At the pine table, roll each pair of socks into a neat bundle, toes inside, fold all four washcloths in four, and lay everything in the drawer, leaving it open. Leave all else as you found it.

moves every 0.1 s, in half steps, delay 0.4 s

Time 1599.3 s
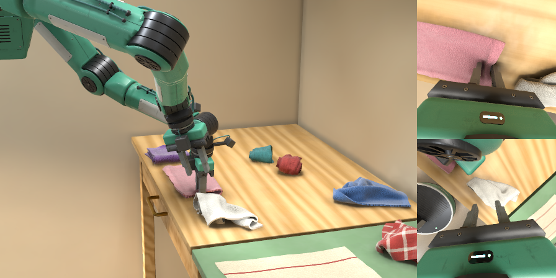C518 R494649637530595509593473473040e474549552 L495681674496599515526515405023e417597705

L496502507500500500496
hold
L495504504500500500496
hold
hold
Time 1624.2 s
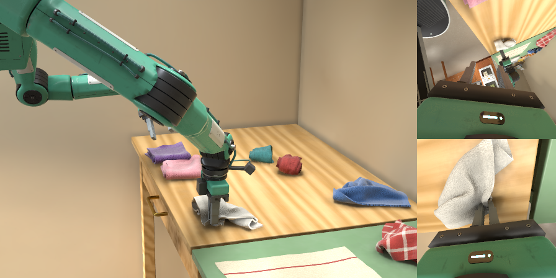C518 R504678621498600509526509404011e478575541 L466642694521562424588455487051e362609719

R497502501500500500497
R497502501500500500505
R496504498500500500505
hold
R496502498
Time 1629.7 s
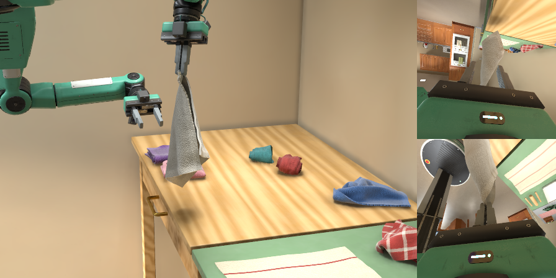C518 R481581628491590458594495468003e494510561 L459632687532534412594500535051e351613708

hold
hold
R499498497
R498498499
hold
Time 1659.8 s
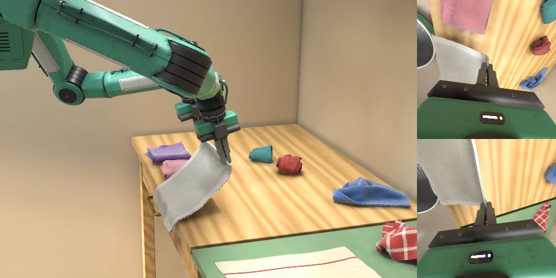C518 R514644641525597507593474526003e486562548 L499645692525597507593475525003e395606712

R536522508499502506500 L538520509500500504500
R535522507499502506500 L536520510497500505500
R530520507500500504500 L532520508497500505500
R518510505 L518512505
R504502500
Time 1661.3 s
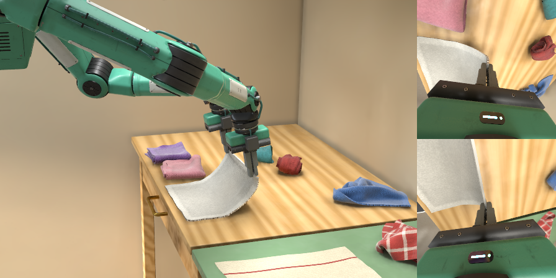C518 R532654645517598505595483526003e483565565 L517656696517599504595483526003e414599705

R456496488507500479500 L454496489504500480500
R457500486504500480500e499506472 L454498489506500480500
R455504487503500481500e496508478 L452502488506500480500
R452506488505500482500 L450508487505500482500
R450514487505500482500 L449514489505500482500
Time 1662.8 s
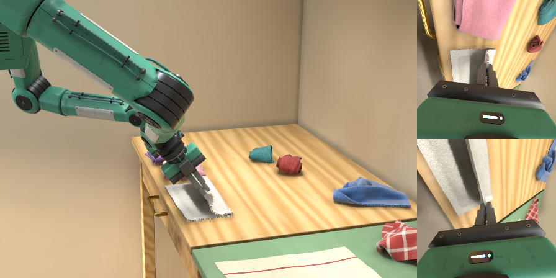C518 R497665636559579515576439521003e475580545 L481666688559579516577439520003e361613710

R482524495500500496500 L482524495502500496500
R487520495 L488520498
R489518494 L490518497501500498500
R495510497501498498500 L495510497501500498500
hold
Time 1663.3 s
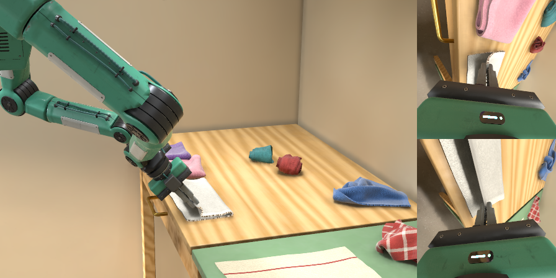C518 R491673635564575517573434520003e471586546 L475674686563575518573434519003e354614707

hold
hold
hold
hold
L500496500
hold
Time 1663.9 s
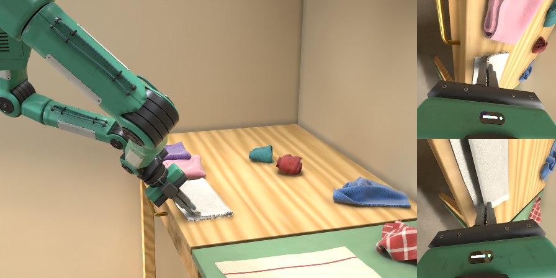C518 R490675634564575518572433520003e469587546 L474677686564575518572434519003e352615705

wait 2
R495498497 L496498500
R491498495501502498500 L494498499499500497500
L494498499
hold
R498498499
hold
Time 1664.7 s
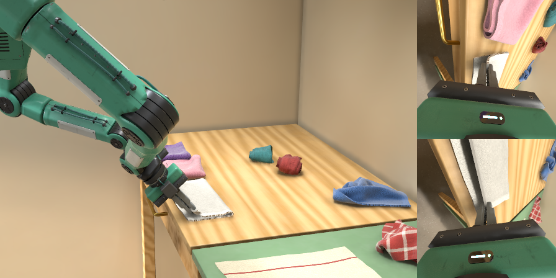C518 R489675634565574517572433520003e469588546 L474676686565574517572433519003e352614705

R498498499500500500510 L498498499500498500510
R498498499500500500506 L500498500500498500506
R500496500500500500507 L501496498500500500509
L503496499
R500496500500500500513 L501496498500500500511
R500496500 L500494500
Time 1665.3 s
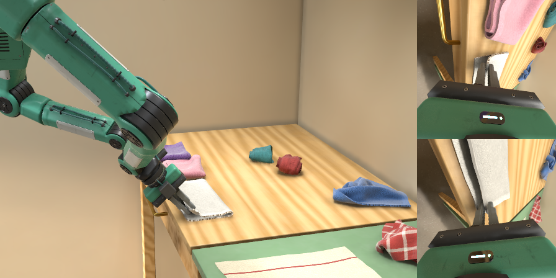C518 R489675634565574517572433519008e469588546 L473676686565574518572433520013e352615705

R500494500500500500508 L498494499500500500508
R498494499 L498494499
L499494497
R496494500 L496494498
R492494498 L492494498
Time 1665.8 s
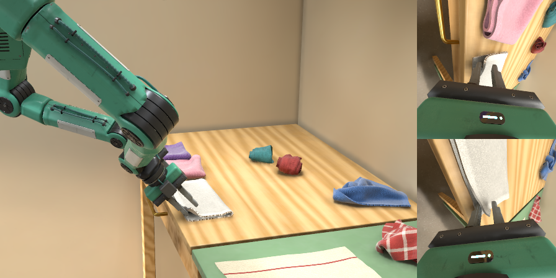C518 R489675634565574517572433520033e469587546 L474676686564574518572433520032e352615705

R488492496 L486494497
R483494493 L482494495500500500503
R479492493 L480492494e491496504
R478492495 L480492494e489496503
R478494495 L478494495e486498501
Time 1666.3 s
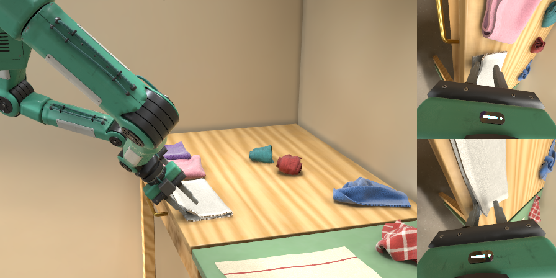C518 R488674634565574517572433520033e469587545 L472674685564574517572433520032e351614705

R476494494 L476494494e484498501
R479494493502500501500 L480492494e488498501
R485490494501500503503 L485490494502500501500e494498503
R490484497499500506500 L489482494502502505500
R496474498500502509500e514482496 L493474496500502509500
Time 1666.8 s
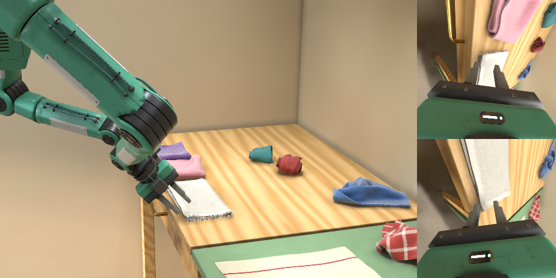C518 R483672632565574517572433520033e468588544 L468673684564575517572433520035e347614706

R496464498501504512500e517478493 L496464498499504511500
R498458499499504511500e518478491 L496460498501504512500
R497470501 L498470499501502507500
hold
hold
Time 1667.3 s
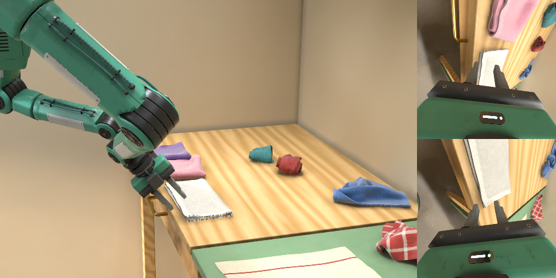C518 R480667631560578516576438518036e471585541 L465668683560578517576437518035e346612709

hold
R509486478500500504500 L509492491505508507503
R518474457500500509500 L518486483509518516500
R524470450499500511500 L526482477511520517500
R524472450498502512500 L524484476513520518500
R524470450496502512500e515458454 L524484476513520518500
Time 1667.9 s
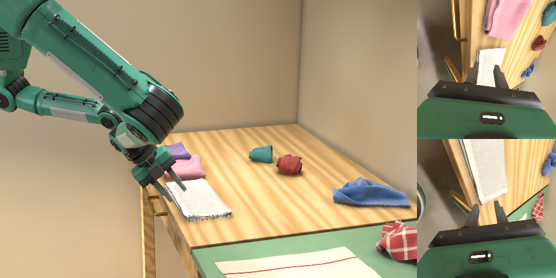C518 R480663631558580516578440518036e472583539 L465664683557580516578440517035e349612711

R524472451497500510503e515456456 L522486475511522517500
R524474454499500511500e512458456 L522490475510522519500
R525476452499500511500 L522490475512520520503
R527476453497500510500 L521492473513520518500
R529478454497500510500 L522492471511520517500
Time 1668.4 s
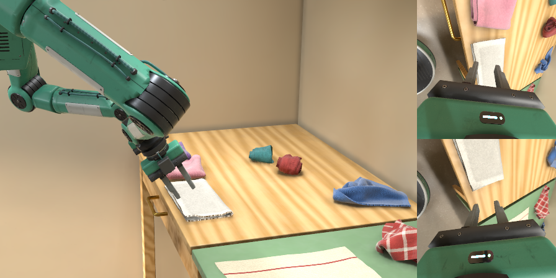C518 R487655618549586513584449519036e476572525 L472660677546587516589454495038e365612712

R529480454497500510500 L520494470511520517500
R529480454497500510500 L520496470511522517500
R531482455497500510500 L521498468509524518500e564488486
R532482456498500508500 L521498468507526517503
R532482456498500508500 L523500465505530516500
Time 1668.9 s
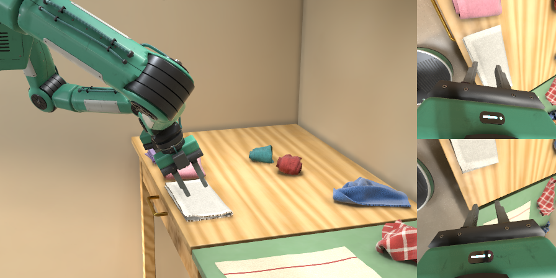C518 R495649606541591512588458520039e477562513 L478658670534593518592472474041e382612709

R535482455498502508500e500466475 L521504461502532517500
R536484458497500510500e502464479 L523504458502530517500
R536484458497500510500 L524504459502530517500
R538484459498500508500 L523506456503530515500
R539486460498500508500 L523508456503530515500
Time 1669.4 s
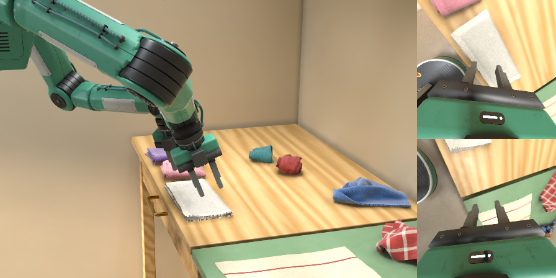C518 R503645595534594510591465521039e477555505 L484658663523596518587488452044e394609705

R540486458498500508500 L521508457502530517500
R539488460497500510500 L520508458502530517503
R538488463498500508500 L519510460503532515500
R532490469499500506500 L518512462503532515500
R518494483 L515512463502530517500
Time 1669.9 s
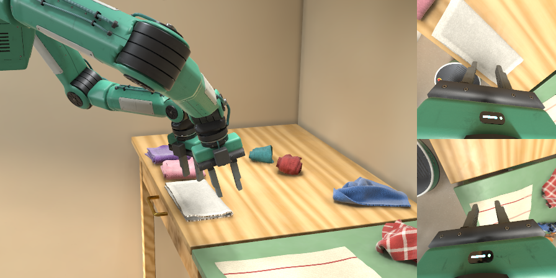C518 R515642583526596508594473522039e476547499 L491660651513598516571502430044e409606697

L512512465503528515500
L510514469502522510500
L509518471499516506500
L509522471498514504500
L507526474498512504500
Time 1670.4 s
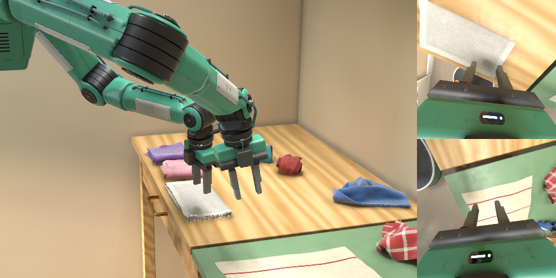C518 R524640574520598506595479522039e475544497 L498664639500599517544515411047e423599683

L503526481500510504500
L501524489498510504500
L499522497499506502500
L497520501
L497518501
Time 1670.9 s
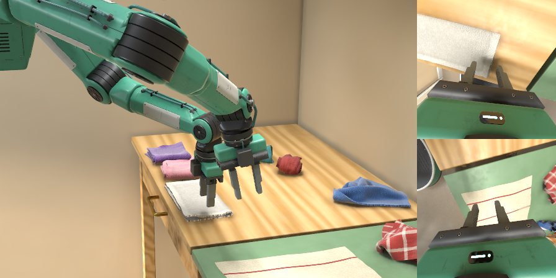C518 R524640575520598506595479522039e475544497 L500671631496598517530517406047e428596674

L499518502
L499510502
hold
hold
hold
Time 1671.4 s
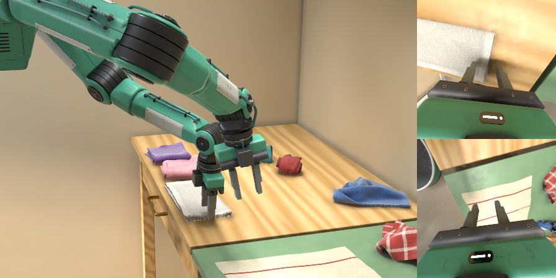C518 R524640575520598506595479522039e475544497 L501676630495598517526517405047e428595670

hold
R496496503 L496498503
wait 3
L496498503
L496502503
L496504503
L497504501
L496504503
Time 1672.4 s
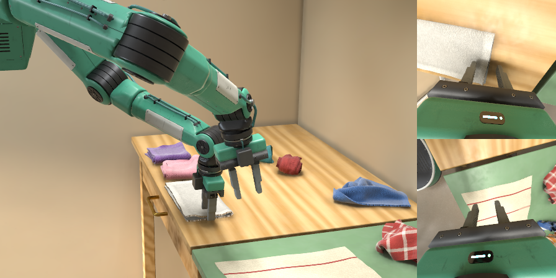C518 R524639575520598506595479522039e475544497 L501678630495598517526517405047e428596670

L496504503
L496504503
L497504501
L496504503
L498504504
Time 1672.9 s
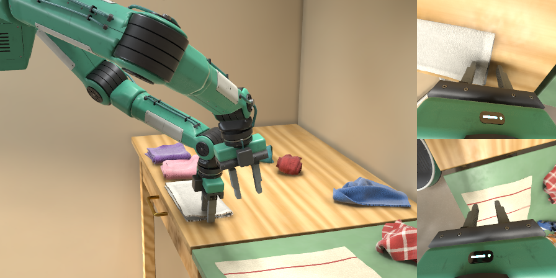C518 R524639575520598506595479522039e475544497 L500680631495598517526518405047e428596669

L497504505500500500494
L496504507
L495504509500500500494
L494502511
L494502511500500500494
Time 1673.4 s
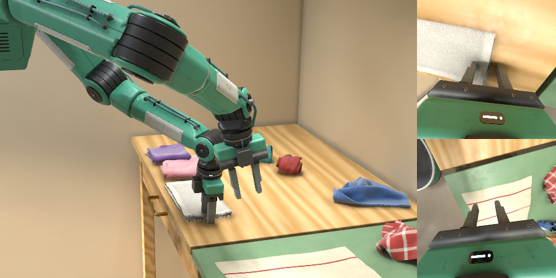C518 R524639575520598506595479522039e475544497 L500681631495599516526517405041e428596669

L494502511
L495500509502500501494
L495502509
L495502509500500500494
L495502509
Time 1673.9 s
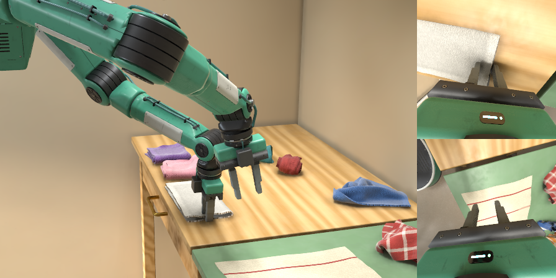C518 R524640575520598506595479522039e475544497 L500681632495599516526517405030e428596670

L495504509500500500494
L494502511
L494504511500500500495
L495504509
R498498504 L495504509
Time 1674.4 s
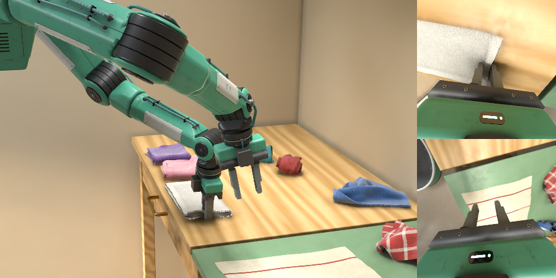C518 R524639575520598506595479522039e475544497 L500681634495598517526518405013e427596672

L494504511
L493502510498500499496
hold
L495504504
hold
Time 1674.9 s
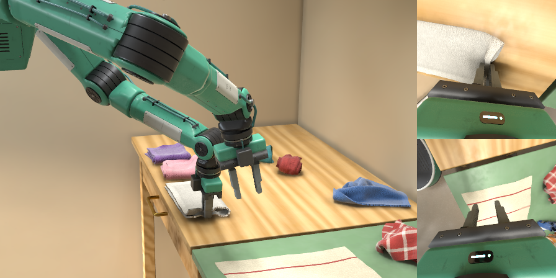C518 R524639575520598506595479522039e476544497 L499681635495598517526518405012e427597673

L495504504
hold
hold
hold
L495488509
R497498501 L493474512498500499500
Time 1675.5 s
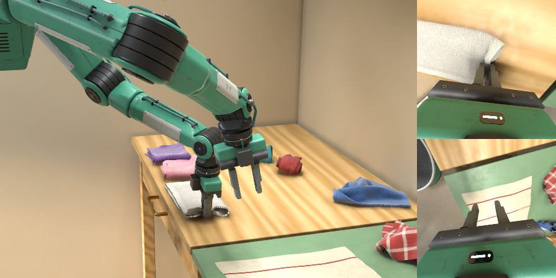C518 R524639575520598506595479522039e476544497 L499681636496599516526517405011e426597674

L494466515496500500500
L493462517496500500500
L492462519496498498500
L491462520496498498500
L492462523492500498500
L490464527489500499500
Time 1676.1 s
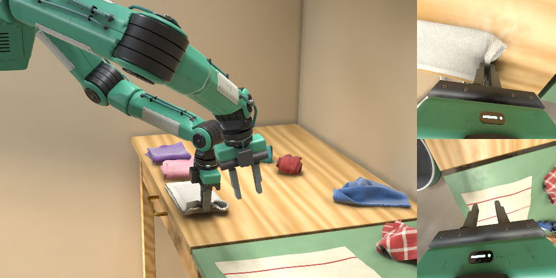C518 R524640575520598506595479522039e475544497 L498675638496599514526515404011e424599680

L489464530488500498500
L489464533488500498500
L489464537488500496500
L487466536488500496500
L491478525
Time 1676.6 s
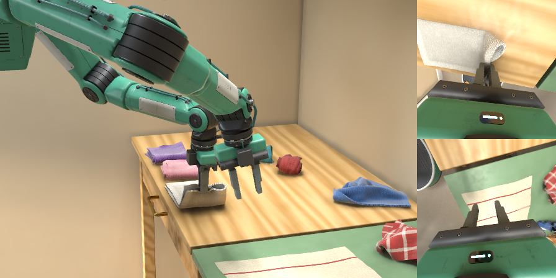C518 R524640575520598506595479522039e475544497 L496665645498600506527507404011e419600691

L495492509
L497498501500500500500
hold
hold
hold
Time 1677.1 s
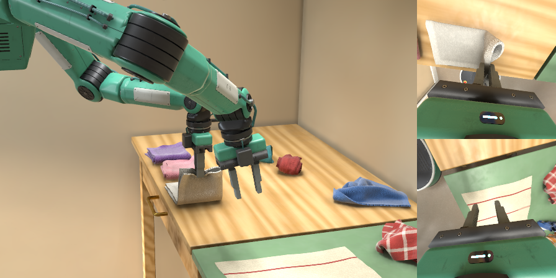C518 R524639575520598506595479522039e475544497 L495658651500600499527499404011e415601700

hold
L496492516490500497500e492496523
L492484532482500495500
L488484539478500495500
L487488536478500495500
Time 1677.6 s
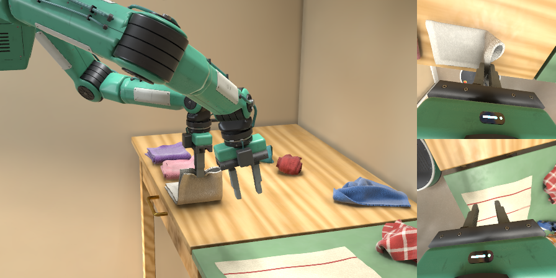C518 R524640575520598506595479522039e475544497 L495659651500600499527499404011e414601700

L487492536479500493500
L489496537479500493500
L488502539478500495500
L488506539476500494500
L488512539474500493500
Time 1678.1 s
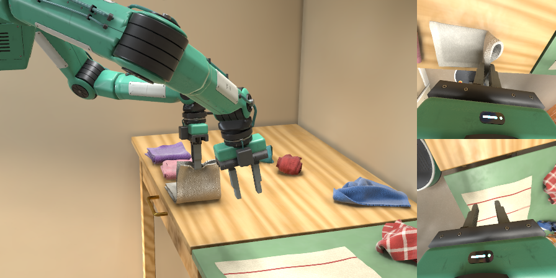C518 R524639575520598506595479522039e475544497 L492656660505598481526480406011e405602712

L488516539475500491500
L487520536477500492500
L487522536476498494500
L490524536478498495500
L489530533482500495500
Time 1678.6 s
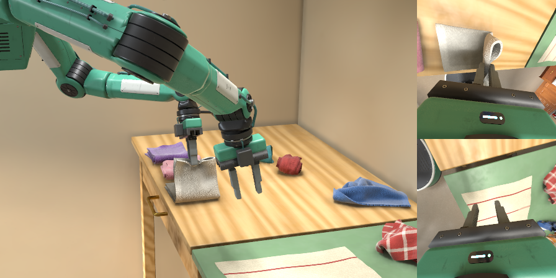C518 R524640575520598506595479522039e475544497 L490658670511591459524458412011e394603719

L489532528485500494500
L489534528485500494500
L491532525484500496500
L493526521484500496500
L492522519490500497500
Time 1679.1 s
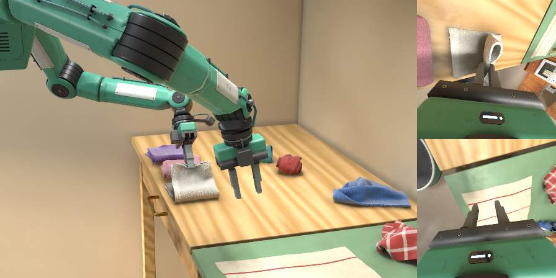C518 R524640575520598506595479522039e475544497 L487666679516581443521441422011e387604721

L493518517495500497500
L495514513496500498500
L494512511496500500500
L495508509496500500500
L495506509
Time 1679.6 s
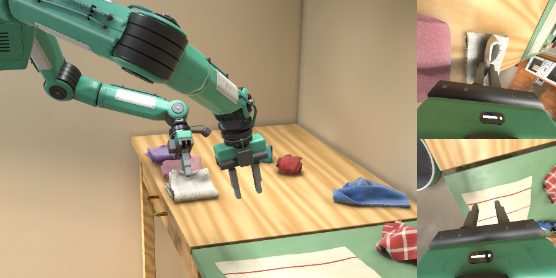C518 R524640575520598506595479522039e475544497 L485673685518573434519432430011e386605720

L497502505498500499500
hold
hold
hold
L497498501500500500497
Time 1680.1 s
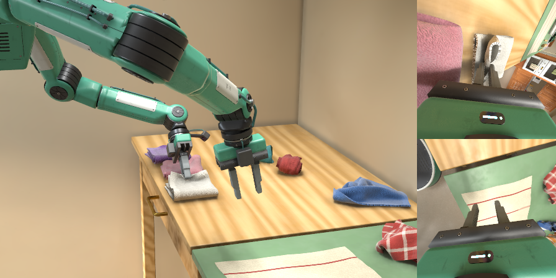C518 R524640575520598506595479522039e475544497 L485676687519571432519429432011e386606719

L498498499500500500506
L498496499
L498494499500500500510
L498494499500500500505
L498494499500500500503
L498494499
L498494499500500500509
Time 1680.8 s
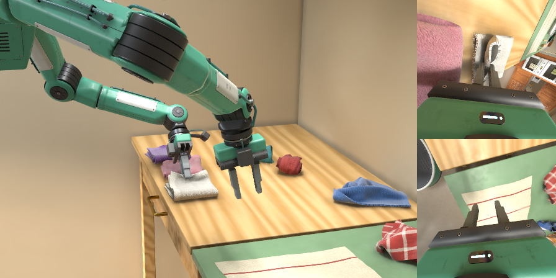C518 R524640575520598506595479522039e475544497 L485675687519570431519429432020e386606719

L498494499
L497494501
L495494504503500499500
L494494511
L493494517
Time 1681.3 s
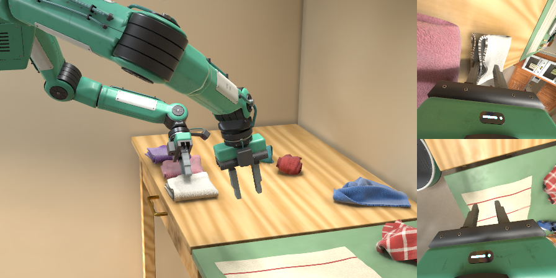C518 R524640575520598506595479522039e475544497 L485674687518570432519429432033e386605719

L494494520502500501500
L493494521504500502500
L494490520506500501500
L493484517508500502500
L492476514510500503500
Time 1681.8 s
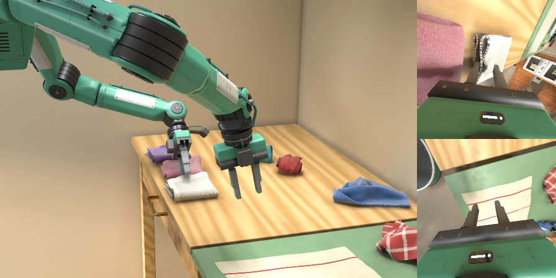C518 R524639575520598506595479522039e475544497 L484673689519571433519430431033e385605721

L494470515510500503500
L495468509507498504503
L496468503505494507500
L496470500503488511503
L496470498501482514500
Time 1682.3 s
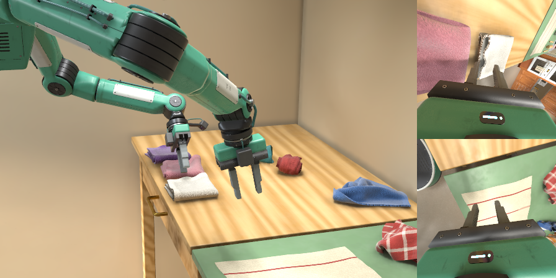C518 R524639575520598506595479522039e475544497 L483668695517577438521436426033e383602726

L495468493501480516500
L494466490499480515500
L492466489499480515503
L492464485499480515500
L494472486501484512500e502494508
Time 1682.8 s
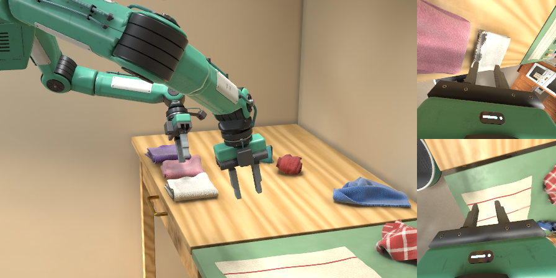C518 R524640575520598506595479522039e475544497 L482660694516581443537441428037e381601729

L495486493e504494505
hold
hold
hold
hold
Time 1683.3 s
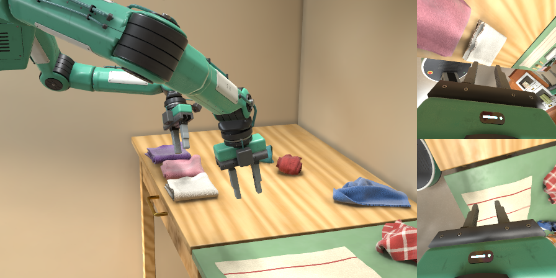C518 R524639575520598506595479522039e475544497 L481653691515582445553447434040e380600731

L498498499
L499498497
hold
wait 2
B502500500
B509501500
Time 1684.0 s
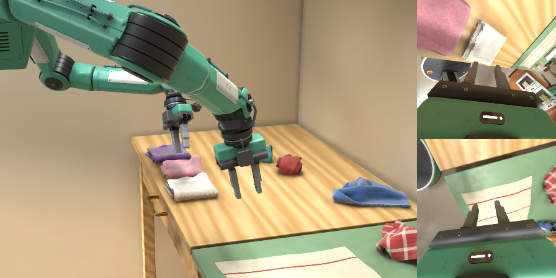C518 R524640575520598506595479522039e475544497 L481653691515582445553446434040e380600730

B519503500
R503502504499500502500 B528505500
R504502505 B536506500
B544507501
B549508501
B552508501
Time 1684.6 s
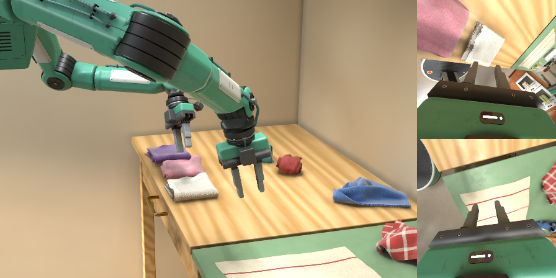C518 R528639577521598506595479522039e482544500 L485653693515582445553446434040e387600733

B554508500
B554509501
B552509501
B547508501
B542506500
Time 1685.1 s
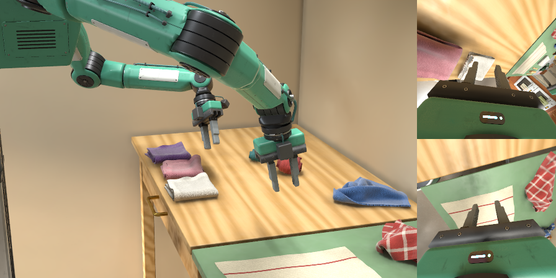C518 R550640587520598506595480522039e501544509 L507653703515582445553446434040e405600742

B535505500
B527504500
B517503500
hold
hold
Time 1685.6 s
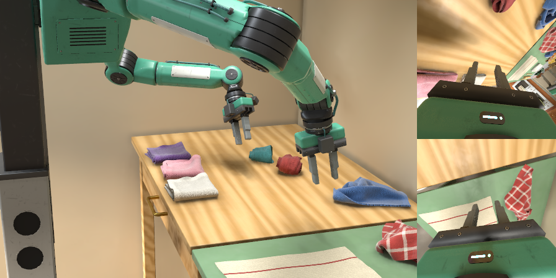C518 R576640599520598506595480523039e529544521 L533653715515582445553446435040e432600755

hold
hold
hold
hold
hold
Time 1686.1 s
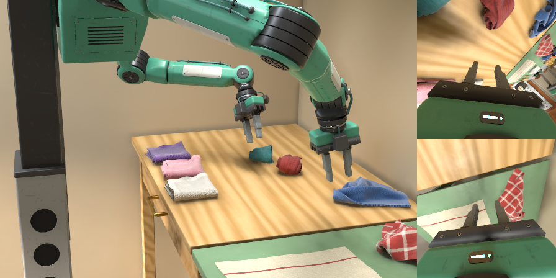C518 R581639602520598506595479523039e533544523 L538653718515582445553446435040e436600757

hold
hold
hold
R497482496499488502500 L524488476503490506497
R496466491499474502500 L552480453504480514500
